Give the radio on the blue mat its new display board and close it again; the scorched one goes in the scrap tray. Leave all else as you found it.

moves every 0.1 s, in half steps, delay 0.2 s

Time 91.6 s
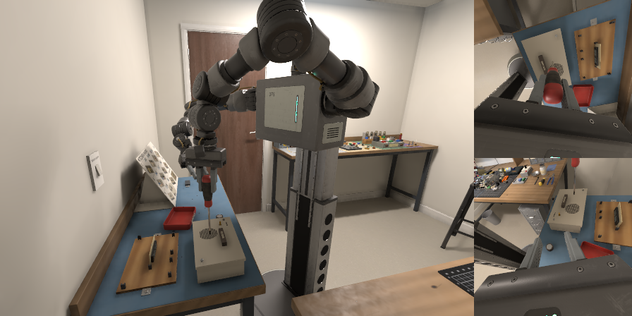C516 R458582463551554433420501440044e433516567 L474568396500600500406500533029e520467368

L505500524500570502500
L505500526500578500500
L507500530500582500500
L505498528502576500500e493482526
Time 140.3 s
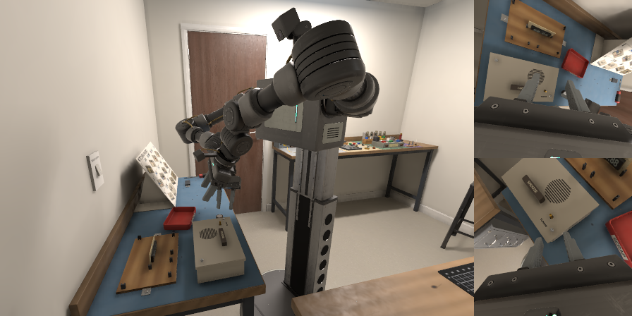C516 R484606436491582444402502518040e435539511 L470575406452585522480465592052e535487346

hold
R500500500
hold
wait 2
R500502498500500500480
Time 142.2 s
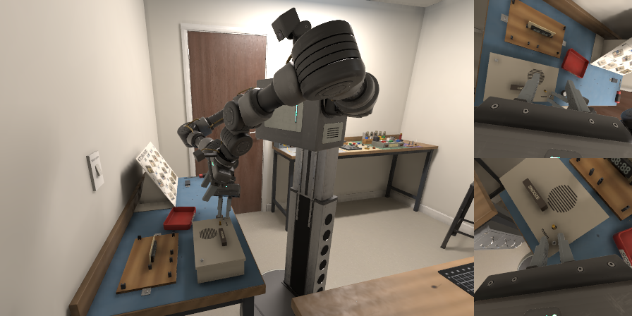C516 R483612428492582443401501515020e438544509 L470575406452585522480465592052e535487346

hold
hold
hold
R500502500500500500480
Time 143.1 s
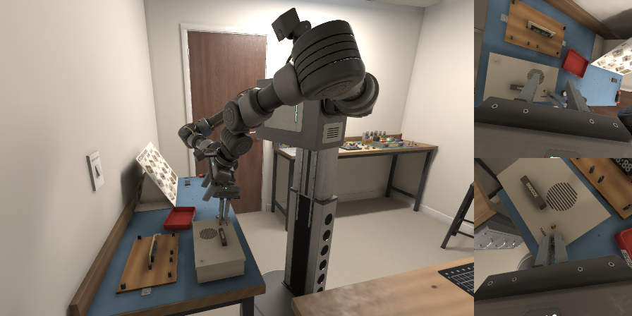C516 R483613428491582443401500516008e438545510 L470575407452585522480465592052e535487346

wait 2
R502498500
R502494500
R500486500
R500482500
R500482500
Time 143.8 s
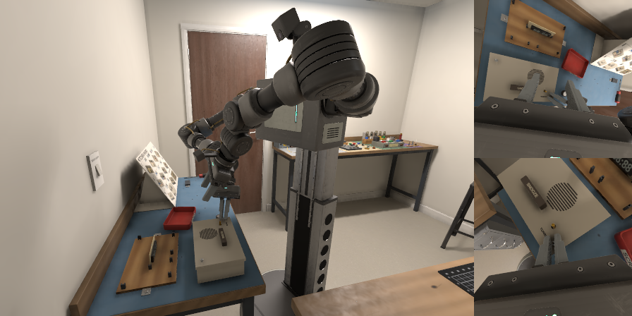C516 R483613428491582443401500516008e438545510 L470575406452585522480465592052e535487346

R500484500
R500488500
R500490500
hold
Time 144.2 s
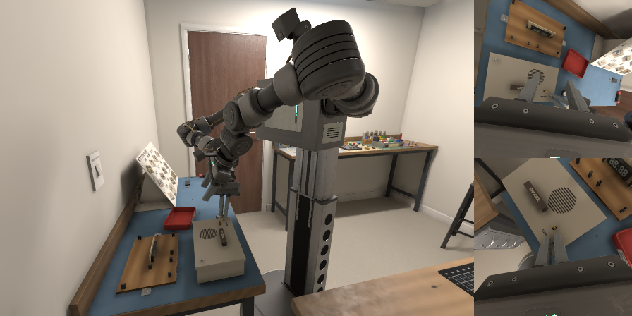C516 R483609428491582443401500515008e437542508 L470575406452585522480465592052e535487346

hold
hold
R500492500
R498484504
R491478516500506500500
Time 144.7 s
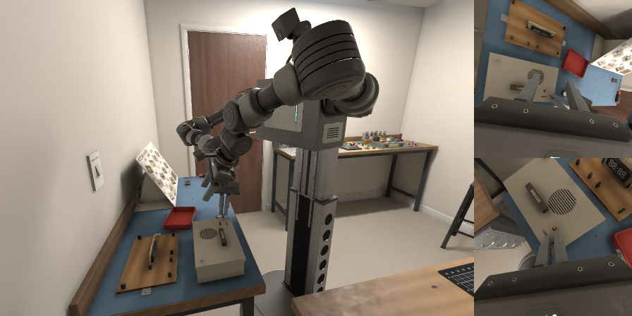C516 R483608428491582443401500515008e437541507 L470575406452585522480465592052e535487346

R482482537500514500500
R467492569500526500500
R454502598502534500500
R445506614502540500500e481482559
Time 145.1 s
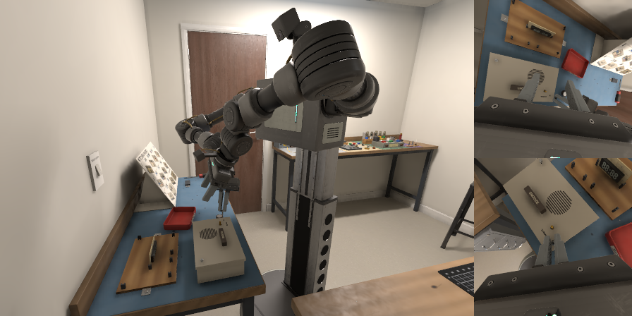C516 R481605431489582443402501519008e435538508 L470575406452585522480465592052e535487346

R441504617500542500500e484472553
R441504619500544500500e484464537
R443504618500544500500e484448509
R443504618502544500500e479416467
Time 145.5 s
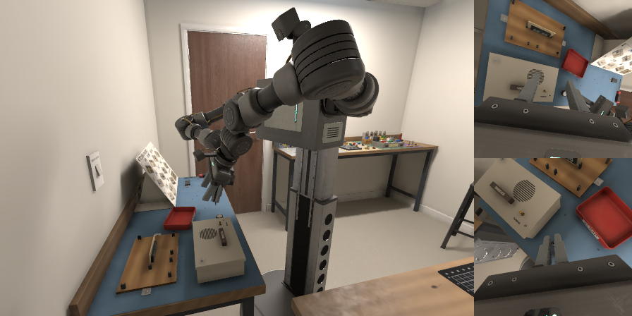C516 R471605452476582448410501543008e432535519 L470575407452585522480465592052e535487346

R441504619502544500500e483396441
R434504623502544502500e485410479
R434504623502544502500e486458579
R440504621502544500500e500520684 Le500494502
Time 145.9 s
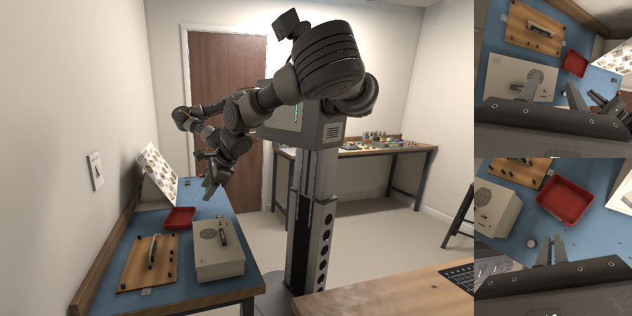C516 R459605478461582458429502570008e427518517 L470575406452585522480465592052e535487346

R445504620500542500500e528562719
R460502592500530500500e539562658
R478500549500516502500e527542577
R489500518502508502500e514526535
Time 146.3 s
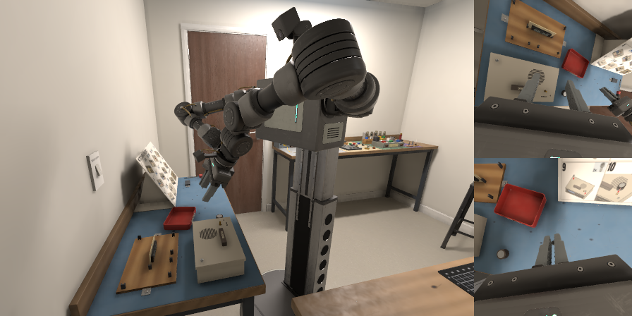C516 R449606498451582470449501586008e428522544 L470575406452585522480465592052e535486346

R492500508502506502500e514524535
R493500512500506500500e522526543
R495502516498506500500e530532553
R502504510496506498500e549550570
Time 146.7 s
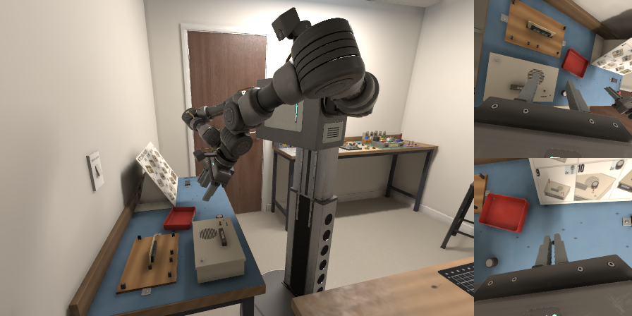C516 R446606505448582475457500590008e434530559 L470575406452585522480465591052e535486346

R499502512498504498500e570562587
R491498520500506502500e576554594
R489494524502506502500e563536579
R489496520500506502500e551522558
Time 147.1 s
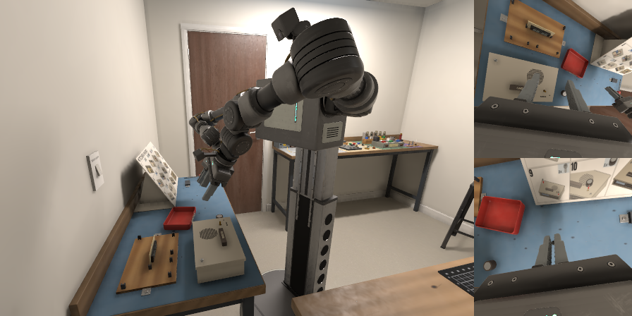C516 R445607508449582476460502592008e441538570 L470575407452585522480465592052e535486346

R491498518500506502500e540514546 L500500500
R491500516500506502500e532508539
R491496516500506500500e527502533
R489498524498510500500e536494546
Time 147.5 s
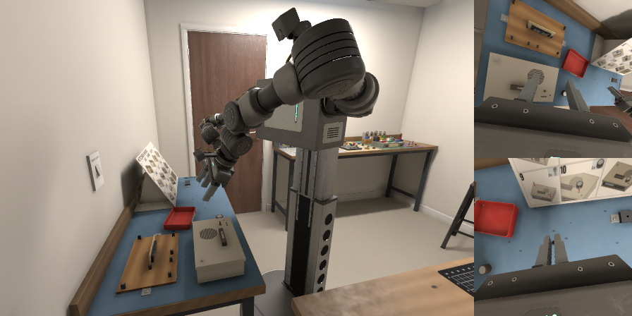C516 R443607512447582479464500593008e452543583 L470575406452585522480465592052e535486346

R480500547498516500500e553472570
R471500567500522500500e555456579
R464496582500528502500e545440570
R458496596500534502500e531424557
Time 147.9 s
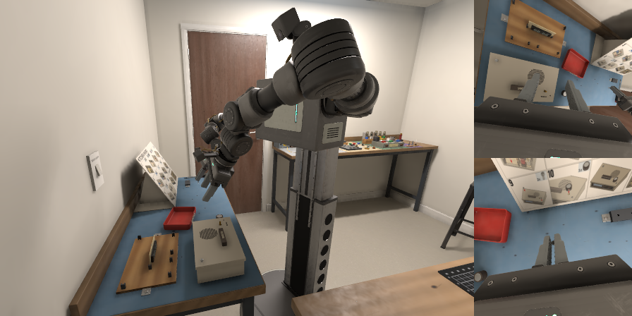C516 R439607520445582484473500596008e462539597 L470575406452585522480465592052e535486346

R453500610500540500500
R447504618500542500500
R451514614500542500500
R457530604500540502500
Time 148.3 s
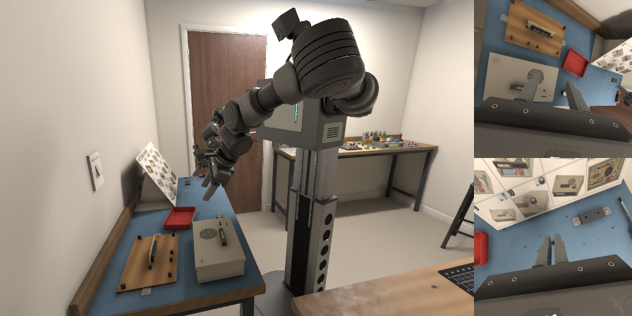C516 R431607539443582498497500600008e466522606 L470575407452585522480465592052e535486346

R466544587500536500500
R475550567500530500500
R484542547500524500500
R491530528500516500500
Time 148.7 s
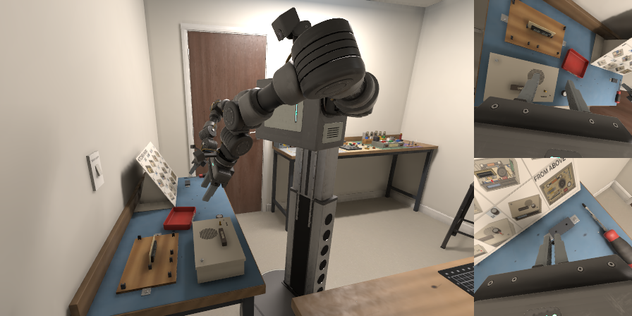C516 R422613559444582512522501597008e466518607 L470575406452585522480465592052e535486346

R495518516
R498508506502504500500
hold
R500500500500500500500
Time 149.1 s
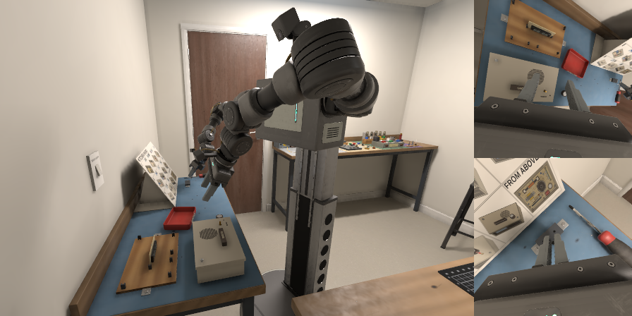C516 R420619564445582517532501595008e467521607 L470575406452585522480465592052e535486346

hold
hold
hold
hold
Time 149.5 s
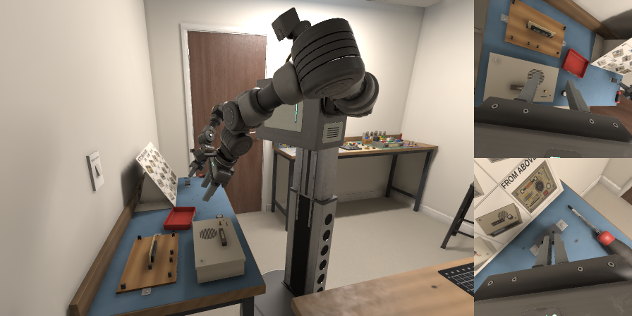C516 R420619564446582518532500595008e467522607 L470575406452585522480465592052e535486346

R496500500
R492500502
R486502505
R480504507
R478504507
R480506507500502502500
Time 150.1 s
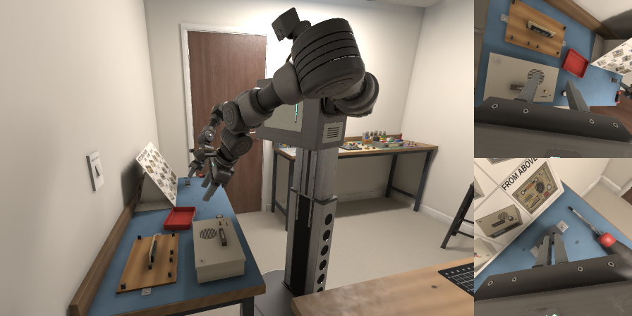C516 R418619565446582518532500595008e467522607 L470575406452585522480465592052e535486346

R484506507
R488508503
R492508502
R498510500
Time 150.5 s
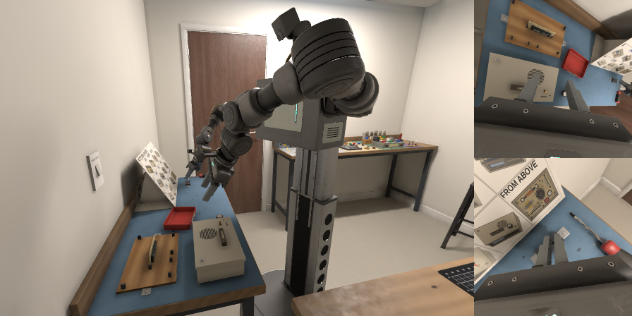C516 R415621566445582519533500595008e467523606 L470575406452585522480465592052e535486346

R500510500
R502510500
R500512500
R500516500
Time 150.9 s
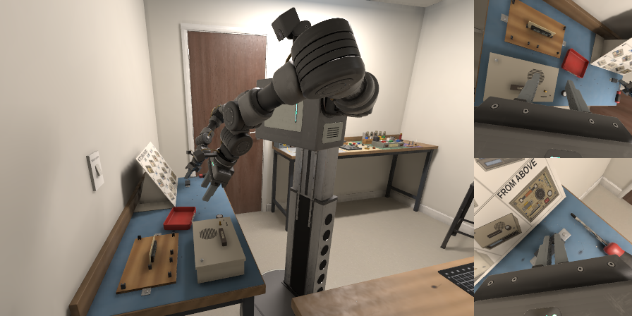C516 R414622566445582518533501595008e468525606 L470575406452585522480465592052e535486346

R500512500
hold
hold
R500500500500500500512
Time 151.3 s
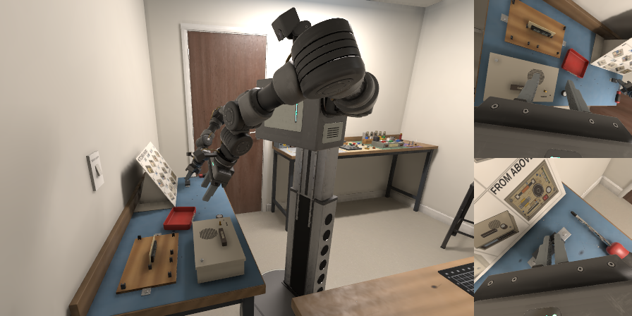C516 R414625566445581518533501594008e468527606 L470575406452585522480465592052e535486346

hold
hold
hold
hold
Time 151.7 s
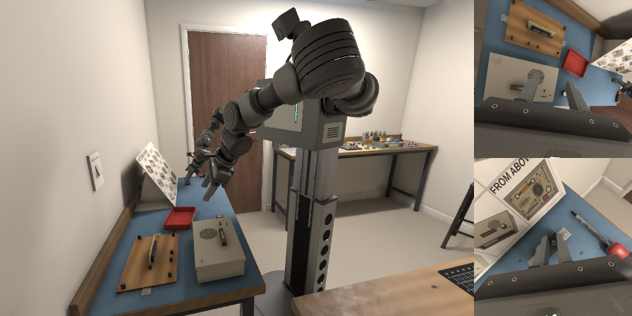C516 R414625566445582518533501594020e468527606 L470575406452585522480465592052e535486346

hold
R502484500 L507500488498498500500
R502470492500498498500 L515500475496498500500
R508458462496494496500 L532500449492494502500
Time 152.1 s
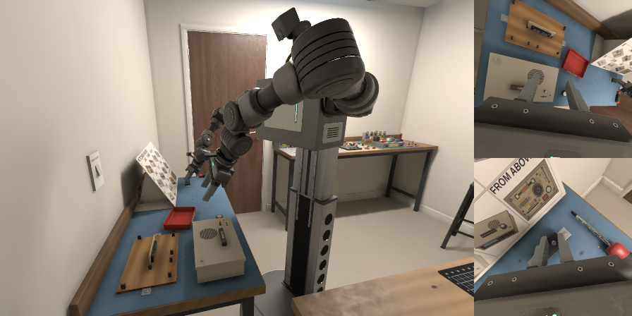C516 R414625566445582518533501594020e468527606 L470575406452585522480465592052e535486346

R517460425490490490500 L545500426490492502500
R525466393485486485500 L556500408486488501500e568486461
R530474375483482483500 L563502401484488501500e574486463
R528484369485480485500 L556500408486488501500e572490467
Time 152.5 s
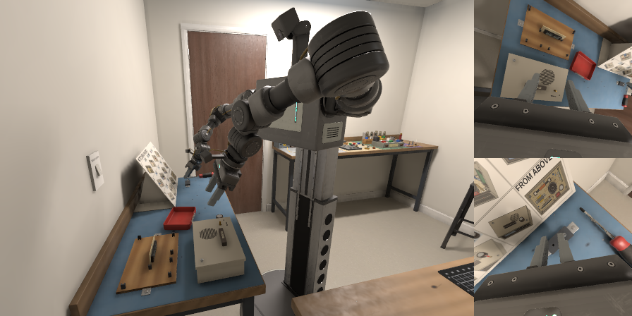C516 R416618557448585512528503596020e466525605 L476575396450586515476470592052e542486342

R528490369485480485500 L550500418486490501500e567496471
R526494369487478487500 L539500432488492501500e555496478
R526498369486478489500e459556424 L532502445490494500500e547500482
R526500367488476491500e445530421 L522500463494496500500e535506488
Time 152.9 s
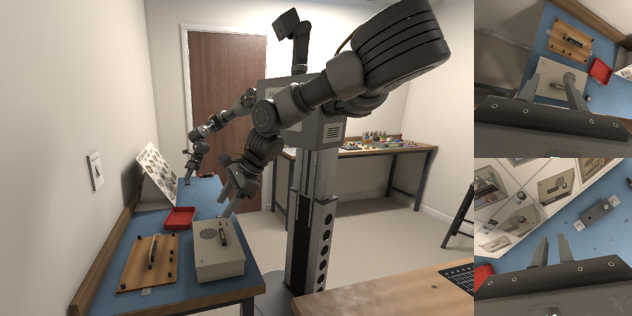C516 R422614532456590496516512598020e463538597 L487575378449586503470479593052e556484335

R526500367488476491500e442514419 L513500477e524510491
R526498369488474491500e448510420 L506500490498498500500e512508495
R526494371488474493500e454512418 Le502504498
R528490371490472496500e456514412
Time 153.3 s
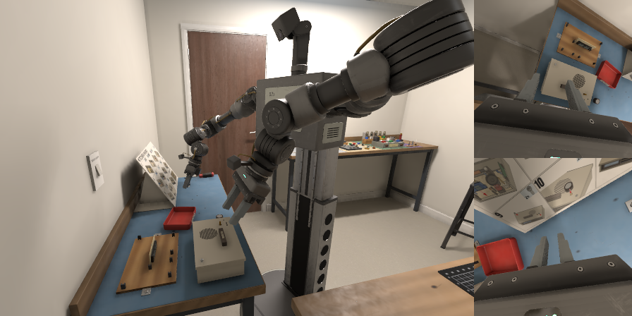C516 R427614502464591481499520598020e451546577 L491575371449586498467482593052e564485332

R530488371490472496500e460510410
R532486369490470498500e464508408 L500500500
R532482369490470500500e472510409
R534482373492468502500
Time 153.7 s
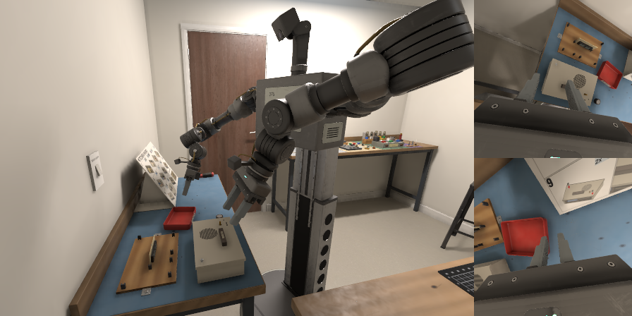C516 R432613480471591470483526595020e445548564 L491575371449586498467483593052e564485332

R534478373492468502500
R536478377494468504500
R540474376494466504500
R542474378494464506500
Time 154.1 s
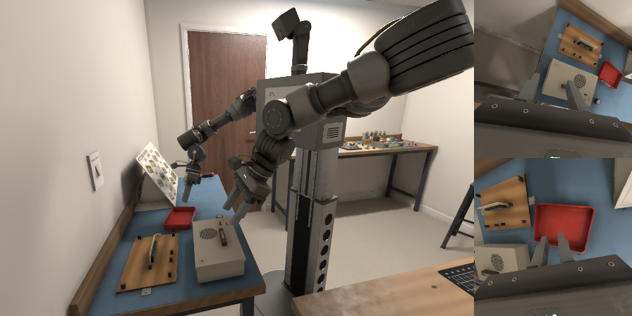C516 R440608452478588459461531586020e440551540 L491575371449586498467483593052e564485332

R544472378494462508500
R545472380493462512500
R547472380495460514500
R549476382497458516500
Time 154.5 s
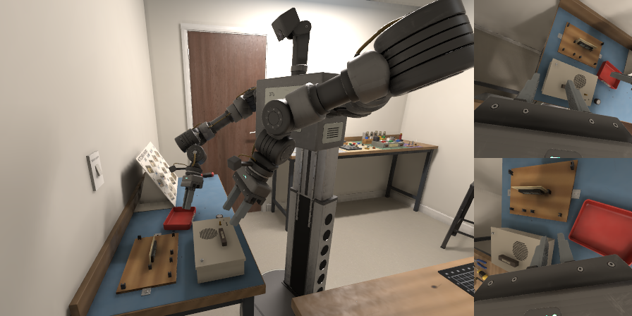C516 R447604430485586452441532575020e440552525 L491575371449586498467483593052e564485332

R551476380497456518500
R555490386499456522500
R557502388499454524500
R555518398499454528500
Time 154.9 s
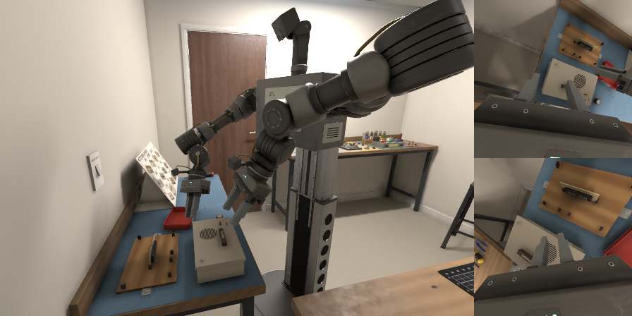C516 R457599407490584446419525554020e442550504 L491575371449586498467483593052e564485332

R550526410501458528500
R541528428501464524500
R533524443501472518500
R520520465499482514500
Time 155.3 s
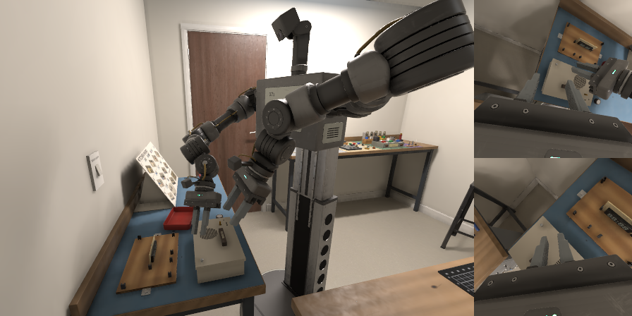C516 R468603387492583444404508527020e449547487 L491575371449586498467483593052e564485332

R513512479500488508500
R504506492
hold
hold
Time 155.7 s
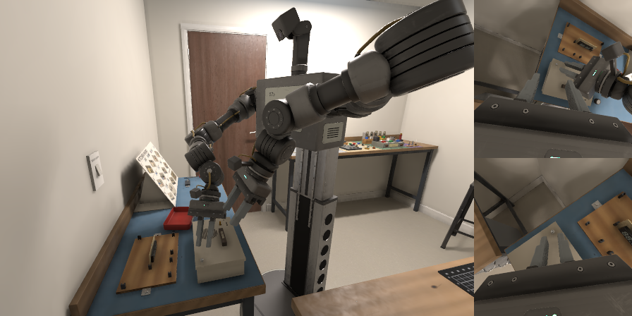C516 R472606380492582444401500514020e454546478 L491575371449586498467483593052e564485332

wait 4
R500502496500500502500
R498502492
R499504486
R497506482
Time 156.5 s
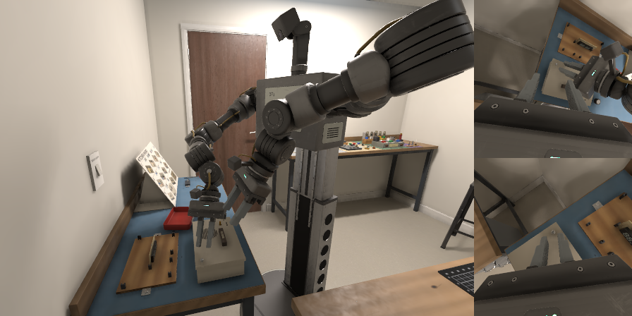C516 R472607380491582444401500515020e455546478 L491575371449586498467483593052e564485332

R497510480500502500500
R495512480
R497512484
R496514490
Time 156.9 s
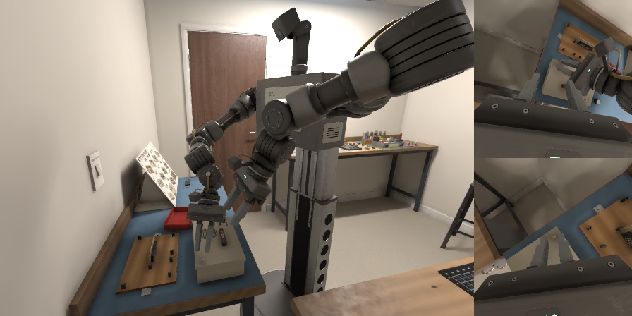C516 R471608377491582444401500515020e456545476 L491575371449586498467483593052e564485332

R500512494
R502510498
R502508500
R500510500
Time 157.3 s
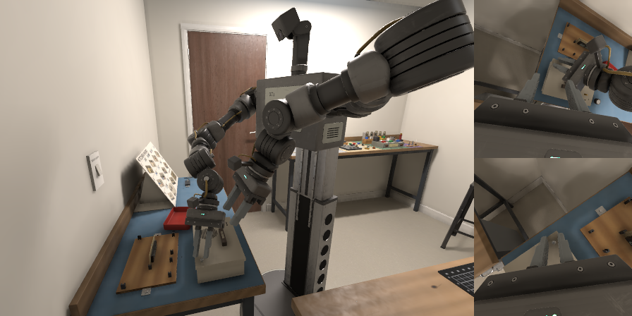C516 R470610374491582444401500515020e458546474 L491575371449586498467483593052e564485332

R500512500
R500512500
hold
hold
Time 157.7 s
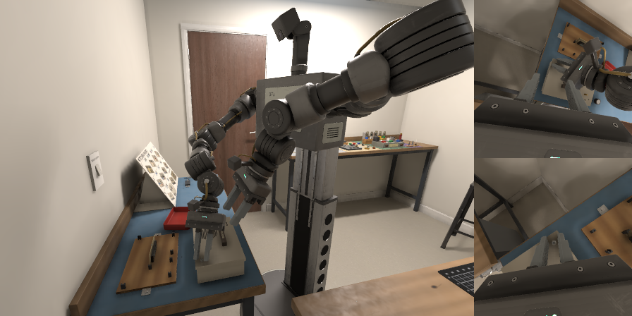C516 R471613374491582444401500515020e459547474 L491575371449586498467483593052e564485332

hold
R500502502500500500480
hold
hold
hold
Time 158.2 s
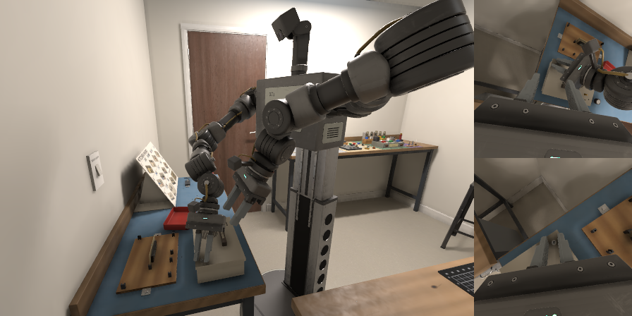C516 R471613374491582443401500515020e459547474 L491575371449586498467483593052e564485332

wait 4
R500498500
R500492500
R500486500
R500482500
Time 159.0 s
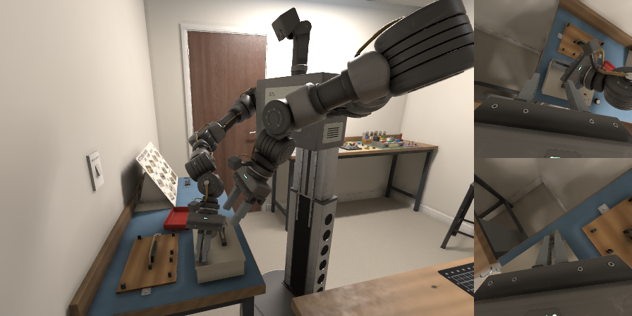C516 R471613374491582443401500515008e459547474 L491575371449586498467483593052e564485332

R500482500
R500484500
R500488500
R500492500
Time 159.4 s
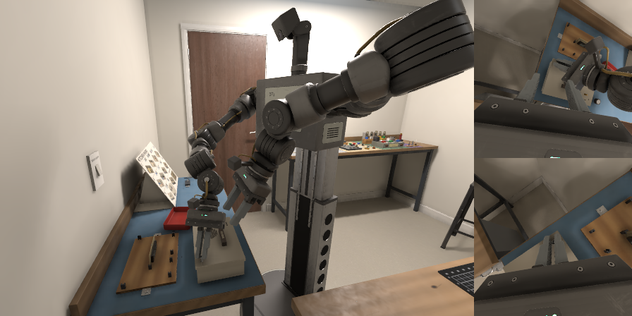C516 R471610374491582443401500515008e458545474 L491575371449586498467483593052e564485332

R500494500
hold
hold
hold
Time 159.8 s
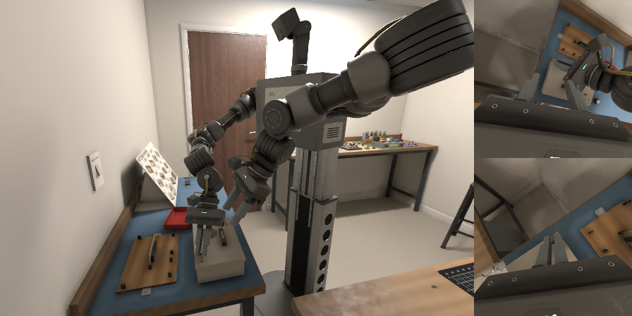C516 R470609374491582444401500515008e458545474 L491575371449586498467483593052e564485332

R500492500
R500482504
R495476518500504500500
R488480540500508500500
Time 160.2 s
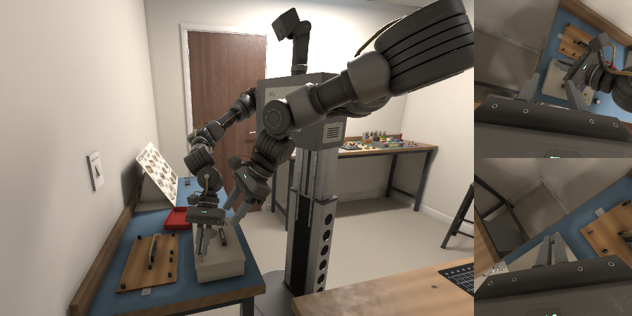C516 R471607374491582443401500515008e457544474 L491575371449586498467483593052e564485332

R479488573500516500500
R471498603500522500500
R466504623500526500500
R466506627500528500500
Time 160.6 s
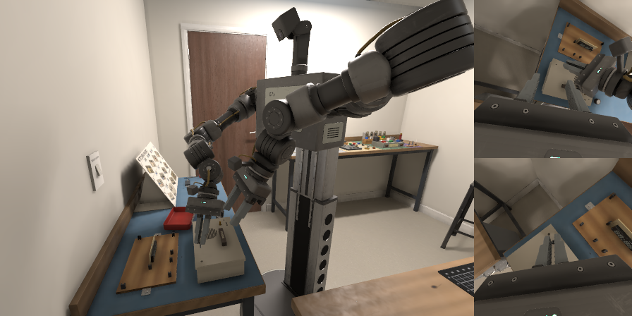C516 R468604384487582444403499523008e453545479 L492575371449586498467483593052e564485332

R466504627500528500500e476530591
R466504625502528500500
R466506627502528500500
R466506627502528500500e472494579
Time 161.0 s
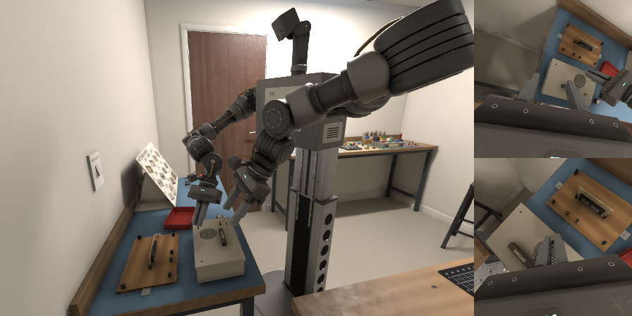C516 R461605408477582447408500540008e446551498 L491575371449586498467483593052e564485332

R466506627500528500500e459460570
R466504627500528500500e447428560
R466506629502528500500e446412552
R466506629502528498500e458416552
